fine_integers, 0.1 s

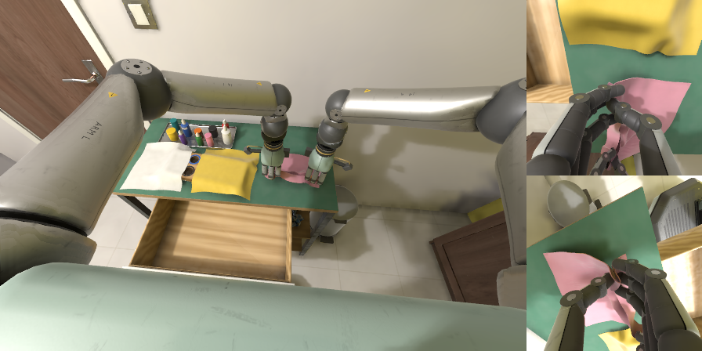R 549 -150 874, -1 0 -100, -94 34 1, 1, tips 0 -8 144, 23 6 145, 0 10 147, -23 6 146. L 552 10 881, 0 -1 -100, 100 -6 0, 0, tips 0 -2 141, 23 5 141, 0 -16 149, -23 6 141. Base. Head 5 56. Camera 127 5 1490, 55 5 -83, 9 -100 0
54920,-15000,87426,18043,-25616,-42,94,0,-839,14373,2303,622,14550,0,1025,14680,-2303,610,14556,55207,1000,88094,22803,21539,-161,0,0,-232,14050,2303,500,14145,0,-1595,14881,-2303,615,14099,0,0,0,884,9768

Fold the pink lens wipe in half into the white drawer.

54650,-15276,88333,19356,-24632,-51,0,0,-339,14173,2303,439,14463,0,523,14524,-2303,431,14456,55010,1116,88608,22707,21579,-157,0,0,-1611,13157,2303,513,14146,0,712,13971,-2303,658,14072,4,9,-2,879,9767
